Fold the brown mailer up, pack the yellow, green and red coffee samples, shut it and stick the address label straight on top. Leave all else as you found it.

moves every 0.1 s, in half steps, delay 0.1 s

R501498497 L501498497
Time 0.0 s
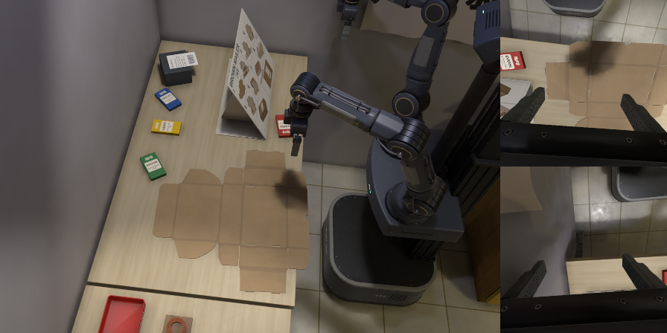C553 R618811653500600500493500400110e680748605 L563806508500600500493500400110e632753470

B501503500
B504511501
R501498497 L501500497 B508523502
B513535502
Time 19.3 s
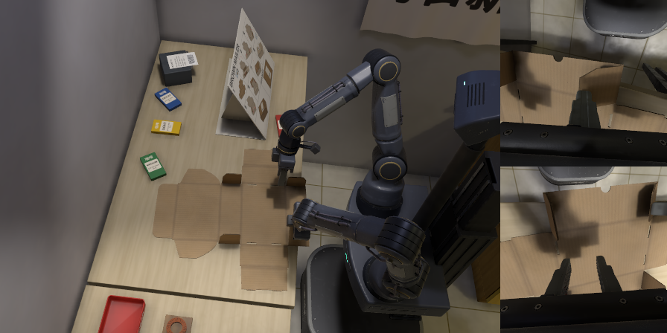C553 R550843497491598481498481402051e620754539 L570850457501595532498532405000e614749393

R413536539520502513540 L552448479476502496500
R434566531520502513540 L569482464476502496500
R462590519520502513531 L572512454476500496500
R480600510520502511500 L562530453474500497500
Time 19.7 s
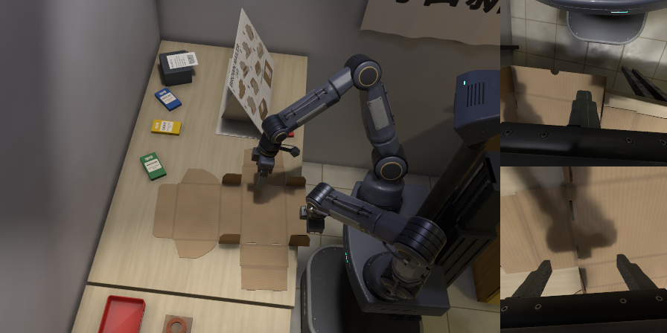C553 R536854503483598495498495400108e607759537 L582844451504599516498516401000e624747390

R495580504513500509500 L531552456474502497500
R501548502 L502564462476502496500
R502524501 L493546477
R502518501 L497520490494500500500
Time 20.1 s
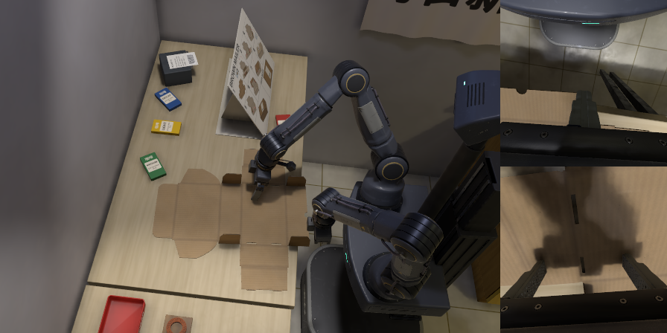C553 R535865504479598500498500400110e602761534 L585855444506600500497501400000e619747395

R504518501
hold
hold
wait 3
L501498502
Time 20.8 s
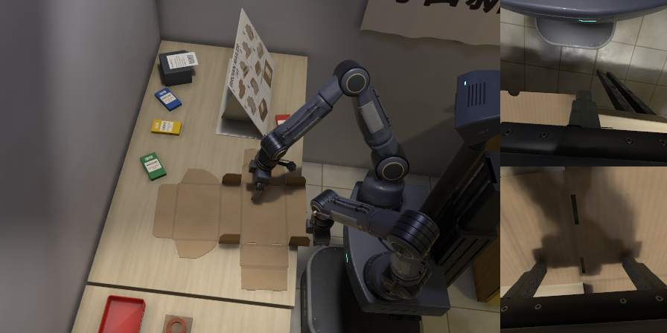C553 R535865504479598500498500400110e602761534 L584855444505600500497500400000e618748396

hold
hold
hold
R502504501 L493506504500498500500
R502492501e502502506 L486510510500496500500
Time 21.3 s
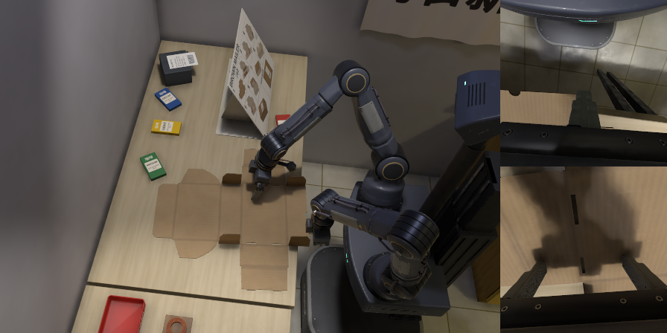C553 R535865504479598500498500400110e602761534 L584855444505600500498500400000e618748396

R497490505 L488508510
R494492508500498500500
R495504505500496500500
R499514502
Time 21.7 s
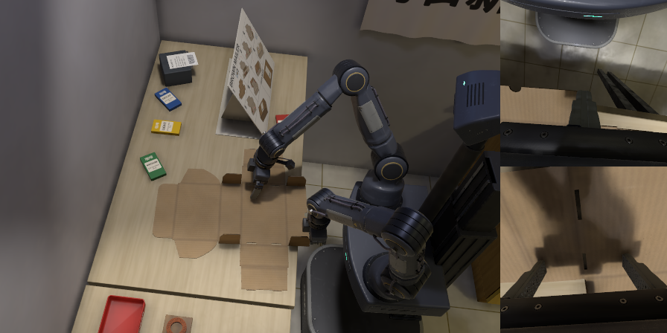C553 R533865505480598500499500400110e602762536 L582856445506600500499500400000e616748398

R502516499 L493498498
R502518499 L485494498
R502520499 L479484500
L473476501
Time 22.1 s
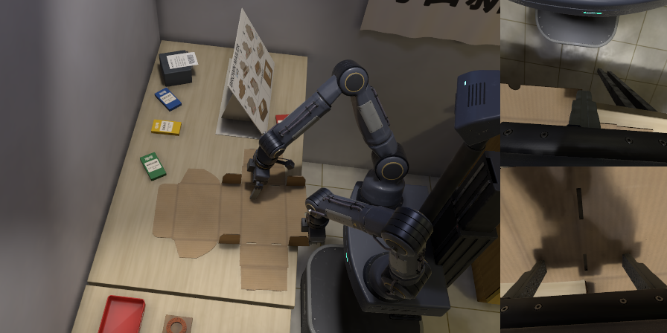C553 R533865505479598500499500400110e601762536 L580855445506600500499500400000e615748398

L463468500
R504520501 L450466500
L442472500
L434480500
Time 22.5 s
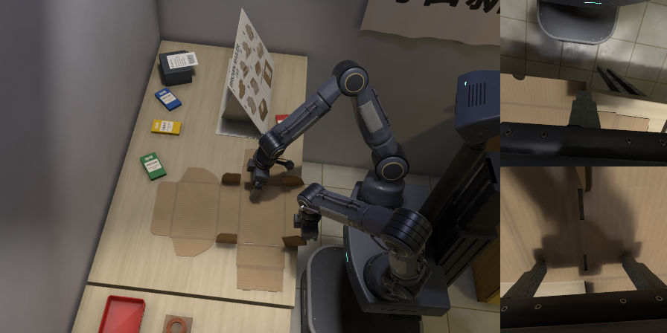C553 R533865505478598500498500400110e601762536 L572849445506600500499500400000e614749398

L432492501501500498500
R506524500 L432504501501500496500
R505522503502498506500 L437518499500500494500
R505520503502498514500 L449530498500500492500
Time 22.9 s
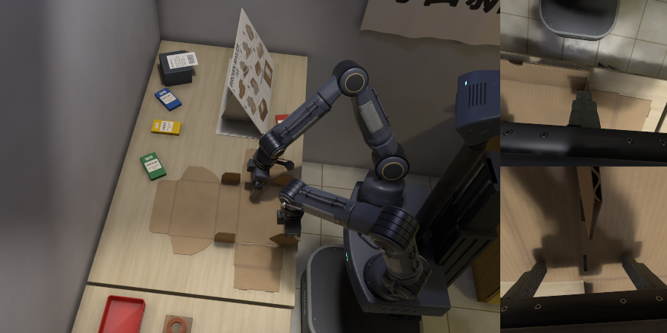C553 R533865505476597500498500400110e601762535 L559846446509600500499500400000e606751401

R505518503503498524500 L470532496
R505518503502498530500 L488530495
R505518505503498532500
R504518505502498530500
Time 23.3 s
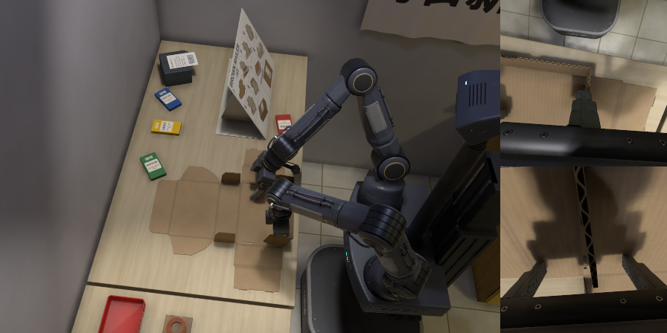C553 R533865504455589501498500400110e607757531 L554846446510599501499501400000e603753402

R505518503502498520500e503484445 L488512495499500496500
Re496492464 L457486496499500498500
R509520502 L418476496499500504500
L398480500500500506500
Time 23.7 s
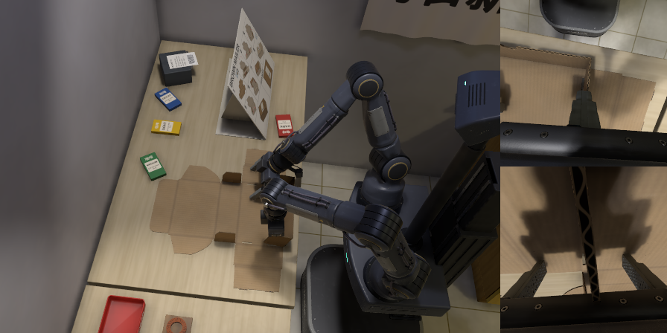C553 R533864504448585501499500400110e609754526 L546844445510599500500500400000e599755404

L392490500500500508500
L390496500500500508500
L390498502500500508500
L392498502500500508500
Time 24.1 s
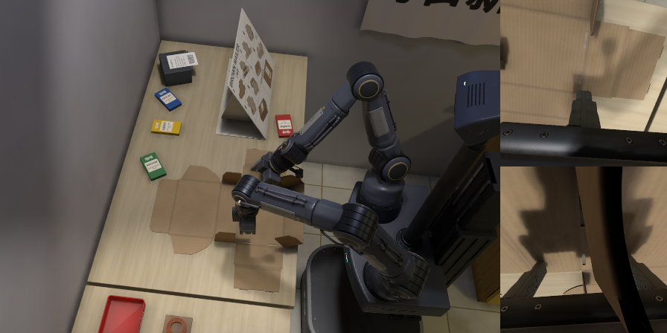C553 R533864504446584501499500400110e609754524 L523843446505600500500500400000e587764410

L394504501500500508500
L398516500500500508500
L427544500500500508500
L466578499501500510500
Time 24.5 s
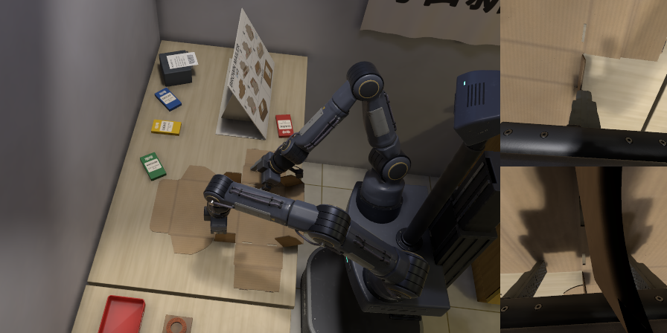C553 R533864504446584501499500400110e609754524 L503847445500600500500500400000e575778416

L500570500
L516534499
L529516500498500501500
L535502500
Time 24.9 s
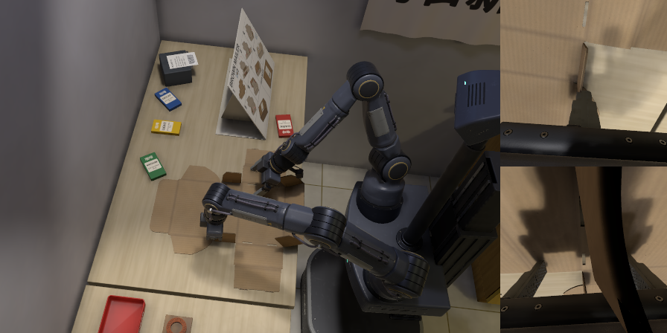C553 R533864504446584500499500400110e609754525 L503853445494600501500501400000e576776414

L544488502499502502500
L553476504500502506500
L566474504499502513500
L574480504501500516500
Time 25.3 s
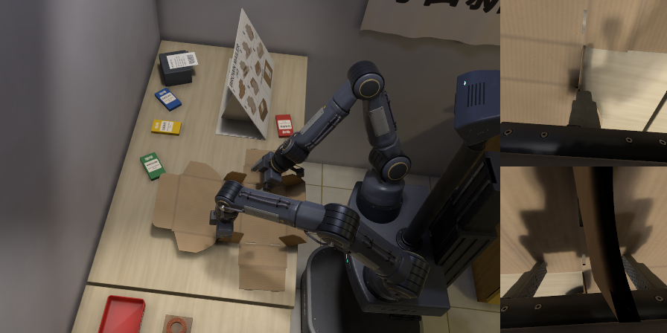C553 R534864504447584499501500400110e610754525 L510848445487599500500500400000e585766412

L578492503500500521500
L575506499500502521500
L571516501498502523500
R501520504501504498460 L562522499498500521500
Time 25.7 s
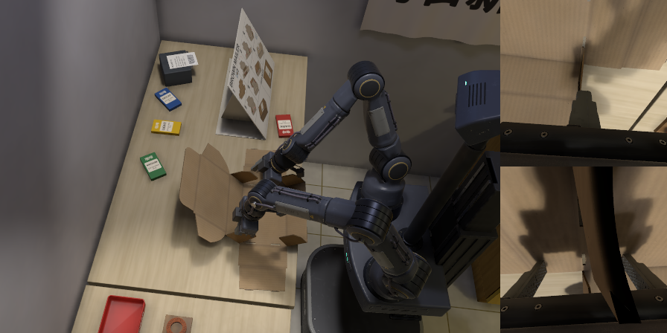C553 R534864504446584499501500400110e609754525 L524845446469595501500501400000e600754408

R501514504501504498460 L546522499498500515500
R501506504501504498460 L522520498
R501502504 L508514498
R501504504501504498460
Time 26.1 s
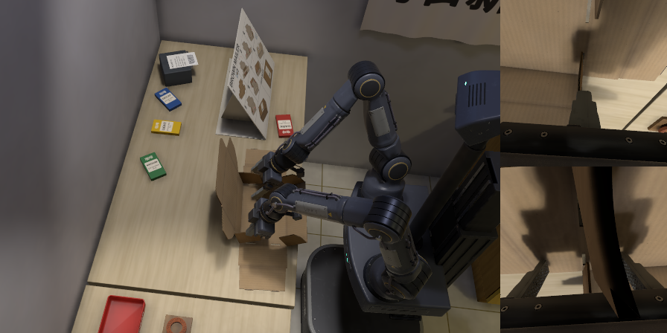C553 R534864504447585500500500400088e610754525 L529846446462592501500501400000e606751407

R501502502502502499460
R501502504502502499460
R499502504502500499460 L503512497499500498500
R500504506500502500460
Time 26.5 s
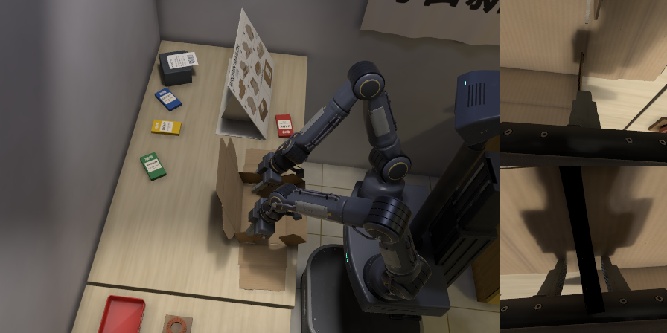C553 R534864504447585500500500400035e610754525 L529846446462593501499501400000e606751407

R500502506500502500465
hold
L501512498
R501502496
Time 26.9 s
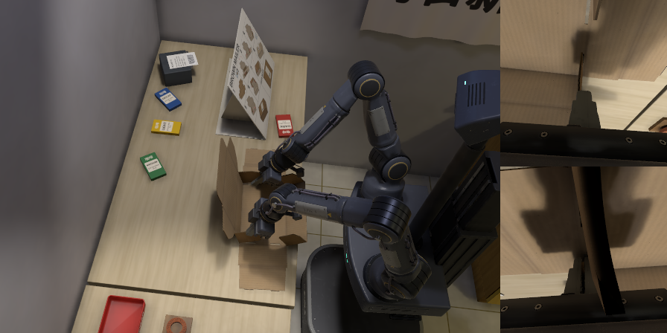C553 R534864505447585501499500400003e610754525 L529847446463593501499501400000e606751407

hold
R500500500500500500500
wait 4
R499500498500500500540
R499500498500500500540
R501500498500500500540
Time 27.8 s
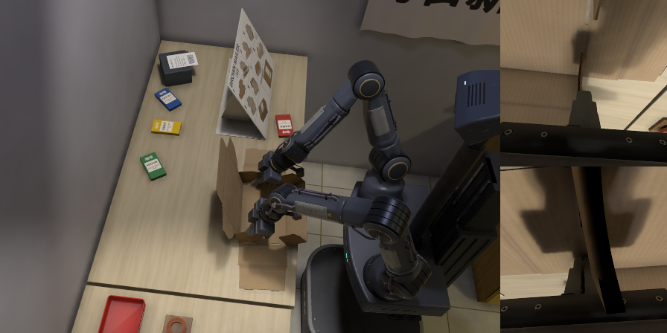C553 R534864505447585501498500400002e610754525 L529847446463593501499501400000e606751407

R502500499500500500540
R502500501502500499540
R501500502502500499540
R500500500500500500540
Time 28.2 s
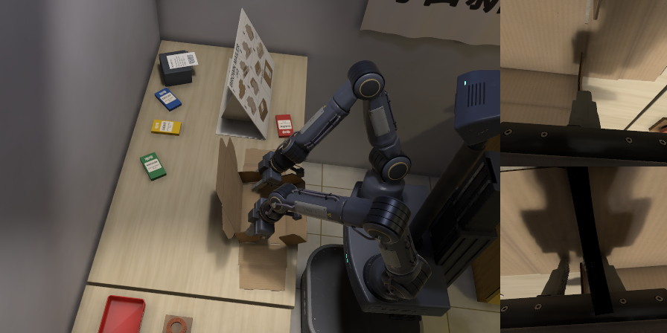C553 R534864505447585501498500400043e610754525 L529847446462593501499501400000e606751407

R500500500500500500540
R499500498500500500540
R499500498500500500536
hold
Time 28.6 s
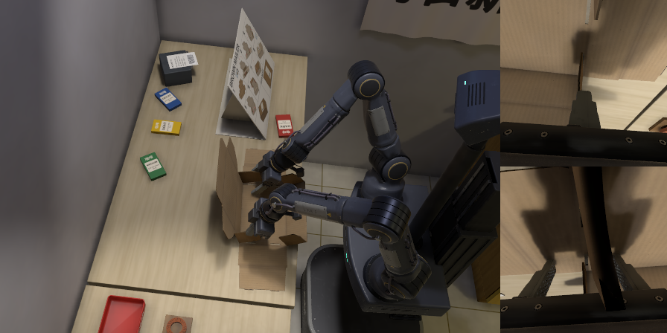C553 R534864505448585501498500400096e610754525 L529847446462593501499501400000e606751407

R501500498
hold
hold
hold
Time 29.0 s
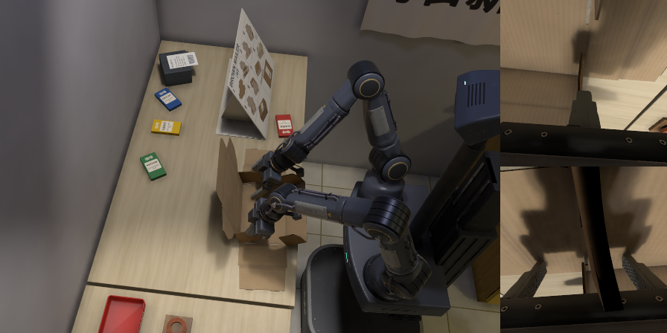C553 R534864505447585501498500400110e610754525 L529847446462593501499501400000e606751407

hold
R501500502501500496500
R503500503501500483500
R505500505501502473500e488520545
R505500505499502469500
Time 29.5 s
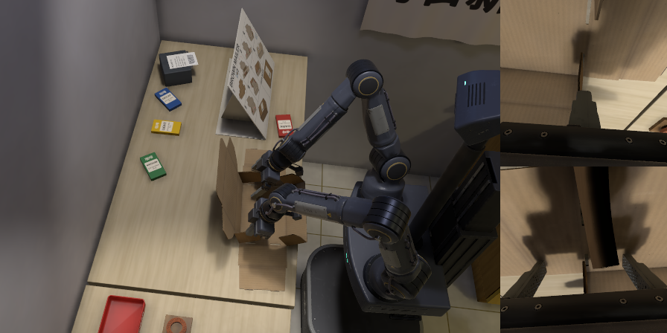C553 R534864506456590502498501400110e608756530 L529847446462593501499501400000e606751407

R504504501499502469500
R503512497499500469500
R501516498499500475500
R502520499499500484500
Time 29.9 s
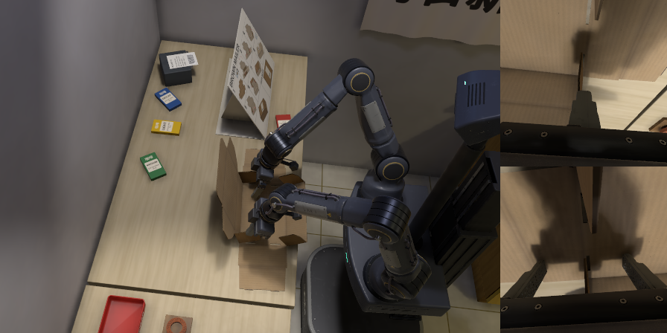C553 R535865506476597500497500400110e603760534 L529847446462593501499501400000e606751407

R502520499502500491500 L489506497498502492500
L468498497497504482500
L449498498499504473500
L444502499499502469500
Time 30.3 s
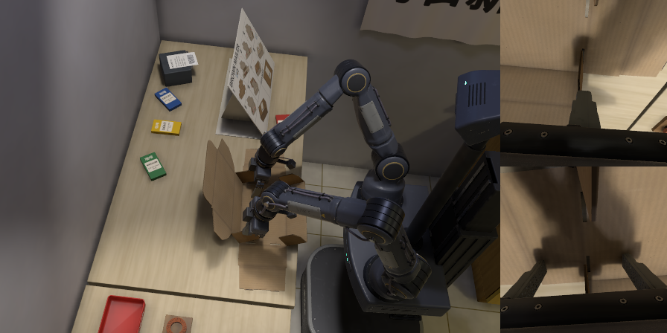C553 R535865506480598500497500400110e602761535 L524845446472596501497500400000e599755407

L444504499498500463500
L450502500497500461500
L492484502500500471500
L549458505500500485500
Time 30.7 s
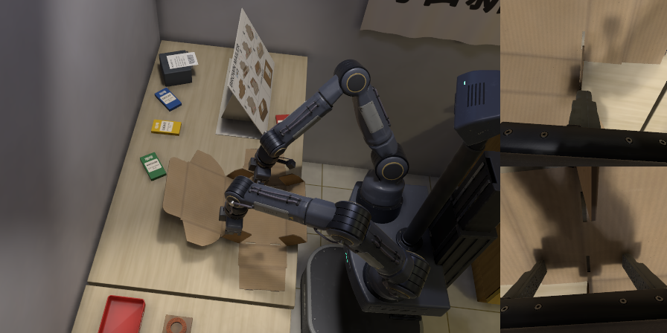C553 R535865506480598500497500400110e602761535 L515845446496600500497500400000e585766412

L595456506501500496500
L610476508499500496500
L615494509499500496500
L616498513499500496500
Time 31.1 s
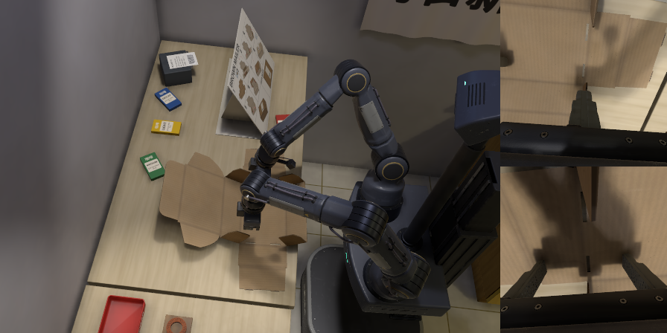C553 R535865506480598500497500400110e602761535 L536839448499600500497500400000e598756407

L613498509501500496500
L613496509501500496500
L617496510501500496500
L615498511499500496500
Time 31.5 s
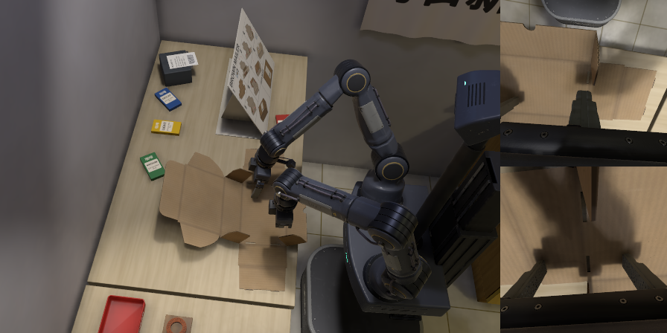C553 R535865506480598500497500400110e602761535 L559838450501600500497500400000e612749401

L617500510499500496500
L613502509500500494500
L586530509
L552570506501500496500
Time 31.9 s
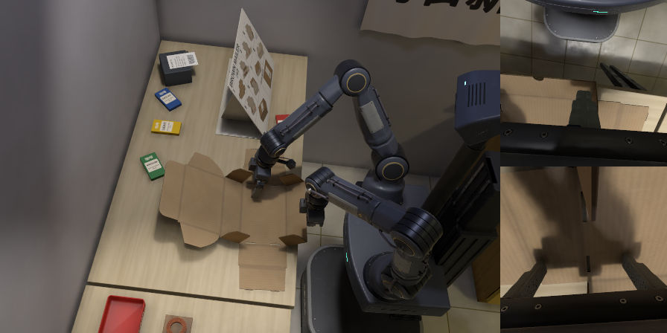C553 R535865506479598500497500400110e602761535 L581841452504600500497501400000e621747396

L521568502499500496500
L506532500
L500506500
hold
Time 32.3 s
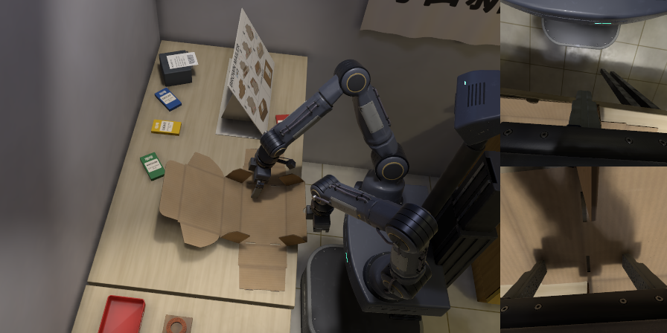C553 R535865506480598500497500400110e602761535 L584850452505600500497500400000e618747399

hold
hold
R502524499 L484496482
R502526499 L468492468
R502528499 L456494463
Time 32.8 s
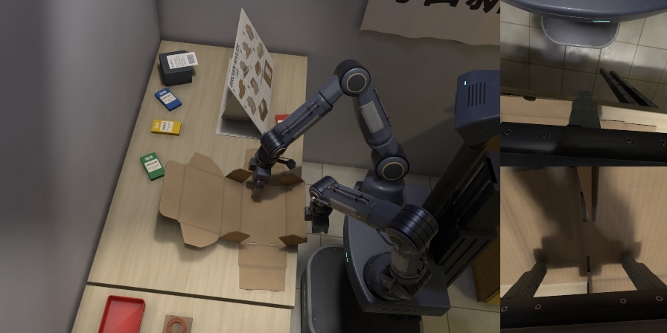C553 R535865506479598500497500400110e602761535 L581849449505600500497500400000e618747398

L456500469
L461508480
L465510493
L459504501
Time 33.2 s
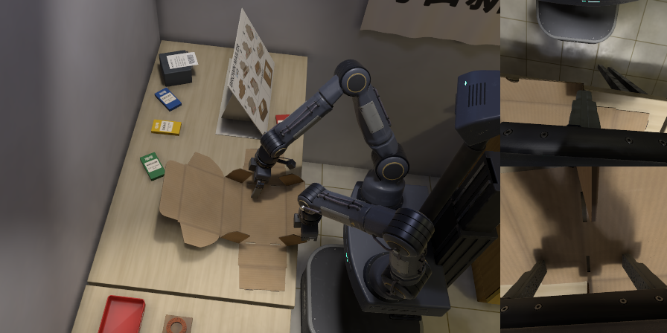C553 R535865506479598500497500400110e602761535 L573850445506600500497500400000e615748398

L447496503
L438498501501500498500
L438508501500498494500
L442516500500498492500
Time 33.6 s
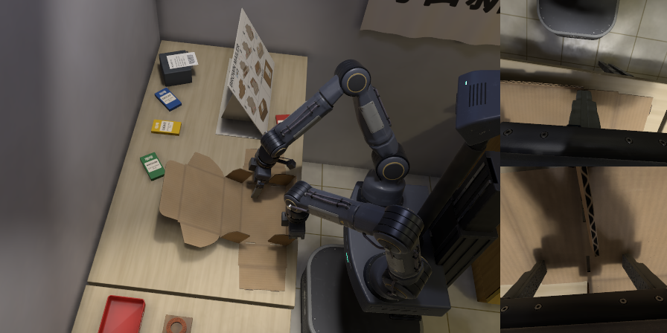C553 R535865506479598500497500400110e602761535 L562848445508600500497501400000e608751401

R502528499501500502500 L451522502500500492500
R502526501501500510500 L469520501
R501526502502500522500 L481518499499500498500
R501524502502500530500
